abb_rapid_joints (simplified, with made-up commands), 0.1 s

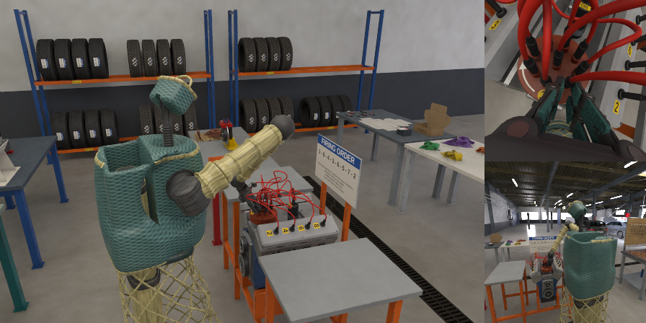R joints 115 -8 48 119 65 59 -43, 561 166 114, 49 -3 -87, -4 -100 1, 15. Torso joints 836. Base. Camera -277 -1453 1128, 39 84 -37, 91 -42 -1
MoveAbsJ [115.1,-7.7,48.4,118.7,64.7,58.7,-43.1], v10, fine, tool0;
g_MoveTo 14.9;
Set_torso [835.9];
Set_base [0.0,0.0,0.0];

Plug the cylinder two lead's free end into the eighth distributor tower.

MoveAbsJ [114.6,-5.4,45.1,120.0,56.8,50.4,-51.8], v150, fine, tool0;
g_MoveTo 0.0;
Set_torso [834.0];
